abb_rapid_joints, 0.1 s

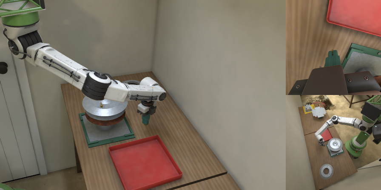R joints 73 79 -111 70 -93 67 -99, 771 -310 67, -1 1 -100, -99 -15 0, 2. Torso joints 557. Base. Camera 5 -1141 1044, 54 61 -58, 78 -63 6
MoveAbsJ [73.0,79.3,-110.6,70.0,-92.9,67.5,-99.0], vmax, fine, tool0;
g_MoveTo 2.0;
Set_torso [557.4];
Set_base [0.0,0.0,0.0];

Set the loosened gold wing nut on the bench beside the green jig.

MoveAbsJ [72.1,76.5,-111.9,67.0,-94.5,64.9,-98.8], vmax, fine, tool0;
g_MoveTo 0.0;
Set_base [0.1,0.0,0.0];
